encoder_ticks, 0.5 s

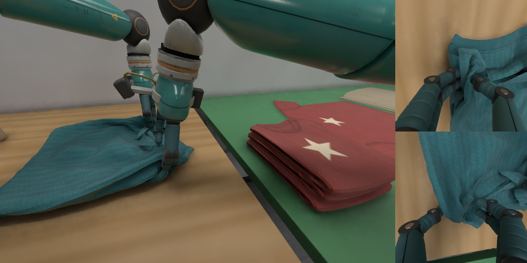R joints 76 25 -58 100 64 -88 67, 426 65 49, 7 24 -97, 96 24 13, 54, tips 0 -37 145, 12 35 146, -12 35 146. L joints 91 38 -76 58 -88 84 -126, 586 146 35, -10 -3 -99, -96 -26 11, 2, tips 0 20 144, 12 1 144, -12 1 145. Torso joints 454. Base. Head 0 30. Camera 197 0 223, 87 0 -50, 0 -100 0
2914,2337,1389,3187,2775,1043,2812,54,0,-37,145,12,35,146,-12,35,146,3088,2477,1183,2707,1051,3005,610,2,0,20,144,12,1,144,-12,1,145,454,0,0,2048,2048,2389

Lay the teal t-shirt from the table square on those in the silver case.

2901,2348,1391,3213,2765,1051,2821,54,0,-36,145,12,35,147,-12,36,146,3088,2478,1183,2707,1051,3004,610,1,0,-8,130,12,19,133,-12,22,132,454,0,0,2048,2048,2389
